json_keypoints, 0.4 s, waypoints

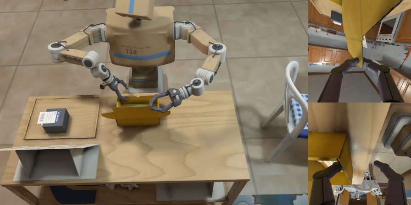R 368 -92 903, -1 50 -86, -100 -1 0, 72, tips 0 -44 146, 0 44 146. L 613 71 1110, 35 -92 -15, 89 38 -27, 0, tips 0 7 145, 0 -7 146. Base. Camera 1354 117 2163, -59 -3 -81, 1 100 -4
{"right": {"points": [368.4, -152.1, 1006.5, 413.6, -91.4, 902.7, 322.0, -92.3, 902.7], "thumb": [0.0, -43.9, 146.0], "index": [0.0, 44.3, 146.3]}, "left": {"points": [571.0, 181.6, 1127.7, 622.2, 74.5, 1107.3, 604.5, 66.9, 1112.6], "thumb": [0.0, 7.3, 145.4], "index": [0.0, -7.4, 145.7]}, "base": [0.0, 0.0, 0.000]}

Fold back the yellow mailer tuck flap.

{"right": {"points": [368.4, -151.7, 1006.7, 413.5, -91.0, 902.7, 321.6, -92.1, 902.9], "thumb": [0.0, -44.5, 146.0], "index": [0.0, 44.0, 146.3]}, "left": {"points": [533.4, 181.6, 1119.1, 588.0, 74.5, 1112.4, 570.0, 67.6, 1107.1], "thumb": [0.0, -18.1, 128.9], "index": [0.0, 28.7, 120.5]}, "base": [0.2, -0.6, 0.000]}
